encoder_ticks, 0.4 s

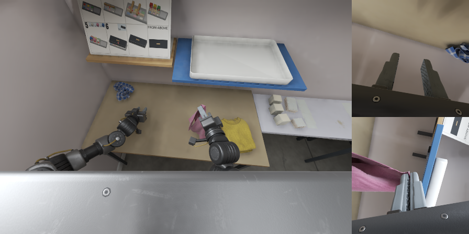R joints -17 5 -35 137 28 -38 47, 433 -108 1113, 95 24 -21, 9 43 90, 3. L joints 17 31 -59 88 21 -32 47, 586 215 885, 85 -15 -50, 13 99 -7, 36. Torso joints 920. Base. Head 0 60. Camera 117 0 1599, 50 0 -87, 0 -100 0
1855,2105,1645,3612,2371,1615,2585,3,2246,2404,1382,3054,2286,1687,2585,36,920,0,0,2048,2049,2731

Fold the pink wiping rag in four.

1854,2107,1642,3613,2374,1617,2584,5,2244,2387,1376,3005,2292,1723,2589,36,940,0,0,2048,2049,2731
